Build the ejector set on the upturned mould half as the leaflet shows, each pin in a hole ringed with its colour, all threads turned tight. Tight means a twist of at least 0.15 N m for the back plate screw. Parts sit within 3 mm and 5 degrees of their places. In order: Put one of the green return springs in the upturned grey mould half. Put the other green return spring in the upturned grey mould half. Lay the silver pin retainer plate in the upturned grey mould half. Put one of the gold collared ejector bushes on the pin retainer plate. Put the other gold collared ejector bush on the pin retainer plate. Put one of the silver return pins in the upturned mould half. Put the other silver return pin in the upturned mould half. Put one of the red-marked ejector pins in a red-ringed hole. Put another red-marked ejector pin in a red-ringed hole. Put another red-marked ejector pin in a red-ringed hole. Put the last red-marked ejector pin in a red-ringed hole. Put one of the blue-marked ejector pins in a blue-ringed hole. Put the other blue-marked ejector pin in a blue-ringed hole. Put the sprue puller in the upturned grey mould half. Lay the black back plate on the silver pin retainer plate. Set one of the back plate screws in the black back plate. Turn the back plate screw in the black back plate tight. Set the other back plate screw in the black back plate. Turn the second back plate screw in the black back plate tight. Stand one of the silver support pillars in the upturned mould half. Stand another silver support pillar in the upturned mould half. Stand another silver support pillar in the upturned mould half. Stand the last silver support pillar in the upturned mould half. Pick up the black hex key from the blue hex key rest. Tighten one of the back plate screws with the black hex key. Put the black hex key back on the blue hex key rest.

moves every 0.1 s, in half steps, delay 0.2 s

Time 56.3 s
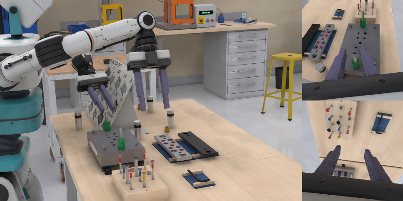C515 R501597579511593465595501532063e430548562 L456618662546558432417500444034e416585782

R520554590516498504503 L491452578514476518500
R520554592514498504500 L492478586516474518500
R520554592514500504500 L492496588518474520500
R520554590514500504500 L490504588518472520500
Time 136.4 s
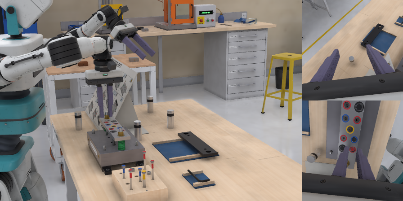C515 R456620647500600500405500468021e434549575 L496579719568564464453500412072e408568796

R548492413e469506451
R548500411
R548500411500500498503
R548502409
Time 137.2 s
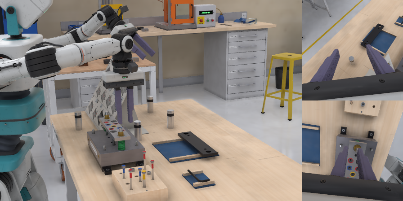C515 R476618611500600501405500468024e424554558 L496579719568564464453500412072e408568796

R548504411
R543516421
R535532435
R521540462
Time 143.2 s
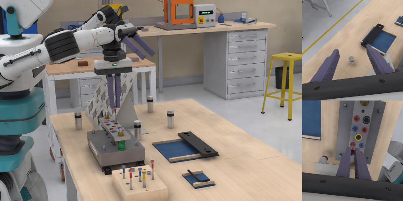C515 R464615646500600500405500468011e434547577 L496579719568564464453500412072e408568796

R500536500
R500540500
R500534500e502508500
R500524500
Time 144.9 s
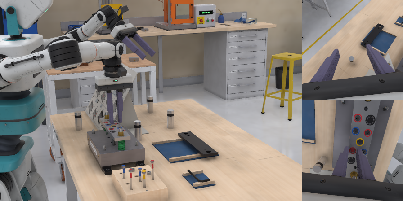C515 R464627646500600500405500468021e436552577 L496579719568564464453500412072e408568796

R529470425500500500503
R536488411
R538498407
R538500405e471508459
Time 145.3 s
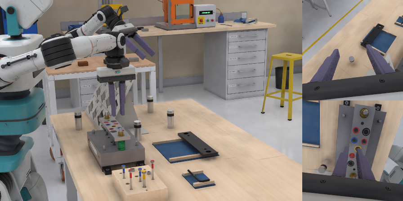C515 R468618636500600500405500468021e431550570 L496579719568564464453500412072e408568796

R538500405
R538500405
R538502405
R538500407
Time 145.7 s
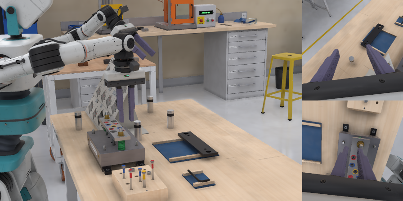C515 R477617615500600500405500468024e425552560 L496579719568564464453500412072e408568796

R538500407
R540500405
R538500405e498502496
R538500405
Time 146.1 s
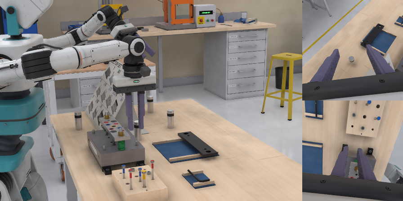C515 R487618591500600500405500468024e421556555 L496579719568564464453500412072e408568796

R536508413
R533526423
R525538444
R514540474
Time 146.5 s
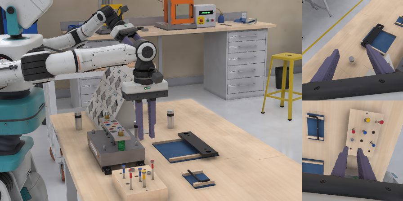C515 R494618573500600501405500468024e421557555 L496579719568564464453500412072e408568796

R504530494
hold
R500502500
hold
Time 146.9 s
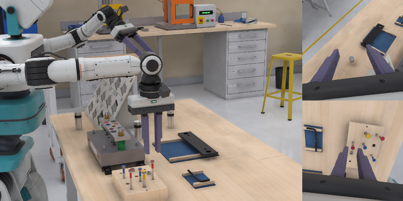C515 R497626566500600500405500468024e423561555 L496579719568564464453500412072e408568796

hold
R500514500
R500530500
R498534500
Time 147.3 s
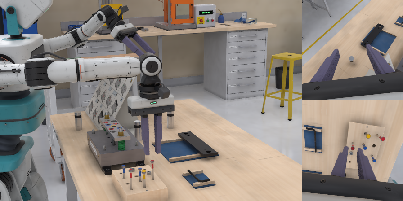C515 R497627566500600500405500468024e423561555 L496579719568564464453500412072e408568796

R498528500
R500514500
hold
hold
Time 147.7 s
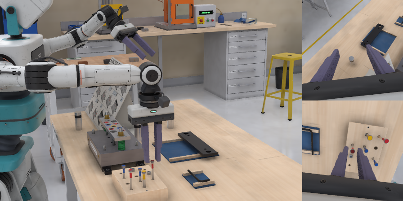C515 R497633566500600500405500468024e423563555 L496579719568564464453500412072e408568796

R500500502500500500477
hold
R500500500
hold
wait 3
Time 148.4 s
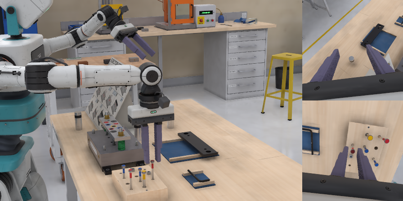C515 R497633566500600500405500468024e423564555 L496579719568564464453500412072e408568796

hold
hold
hold
R500488500
R500466500
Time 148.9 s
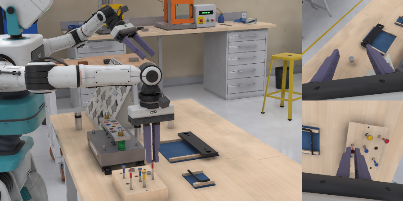C515 R497633566500600500405500468011e423564555 L496579719568564464453500412072e408568796

R500446500
R500434502
R496428512e500468508
R489420528e496460508
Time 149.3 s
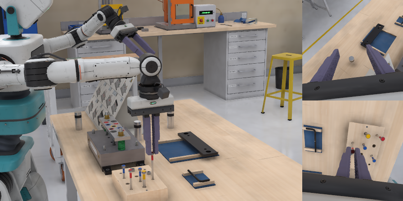C515 R497623566500600500405500468011e423560555 L496579719568564464453500412072e408568796

R479424548
R469436567
R465444577
R463446581
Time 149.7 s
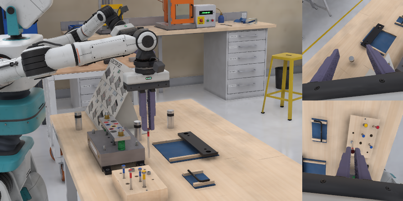C515 R493607576501600499405501468011e421552556 L496579719568564464453500412072e408568796

R464452585
R462460589
R460470591e504474518
R460480593
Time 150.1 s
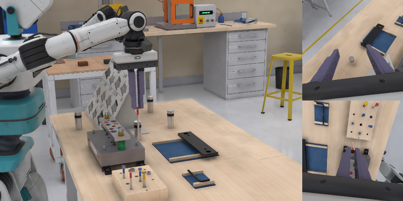C515 R485597592501600499405501468011e421548557 L496579719568564464453500412072e408568796

R460488595
R460496595
R464516585
R469542571
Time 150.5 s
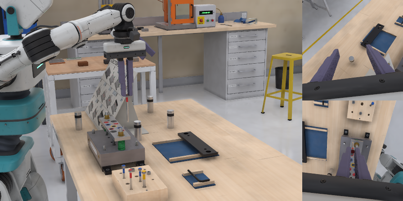C515 R476593613501600499405500468011e422543562 L496579719568564464453500412072e408568796

R479554548e512510508
R490550522e506512498
R498534504e502512494
Re500506496
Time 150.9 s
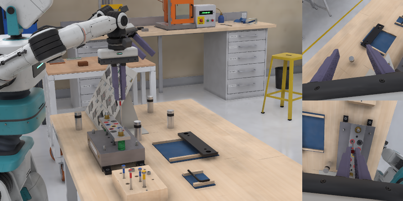C515 R470602626500600499405500468011e426543566 L496579719568564464453500412072e408568796

R500502500
hold
R500500500
hold
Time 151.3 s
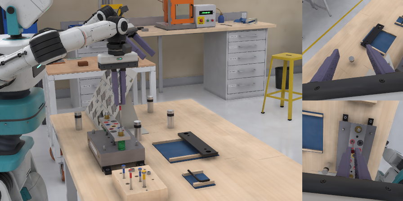C515 R470605626500600500405500468011e426545566 L496579719568564464453500412072e408568796

R504500500
R504504500
R502512500
R500518500
R500518500
